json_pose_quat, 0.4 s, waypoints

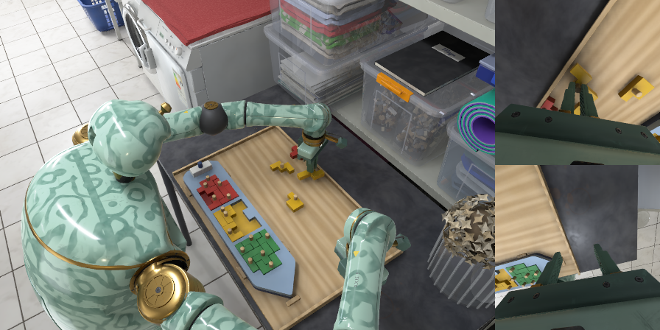R 490 -356 165, -1 0 -100, -7 -100 0, 60. L 689 49 54, 0 -1 -100, -92 -40 0, 10. Base. Camera 131 -606 1014, 30 60 -74, 85 -52 -7
{"right": {"position": [0.490, -0.356, 0.165], "rotation": [0.001, -0.999, 0.033, 0.005], "gripper": 0.060}, "left": {"position": [0.689, 0.049, 0.054], "rotation": [0.002, 0.837, -0.547, 0.003], "gripper": 0.010}, "base": [0.000, 0.000, 0.000]}

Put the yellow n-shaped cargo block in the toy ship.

{"right": {"position": [0.490, -0.356, 0.166]}, "left": {"position": [0.650, 0.039, 0.104], "rotation": [0.004, 0.731, -0.683, 0.000], "gripper": 0.000}}
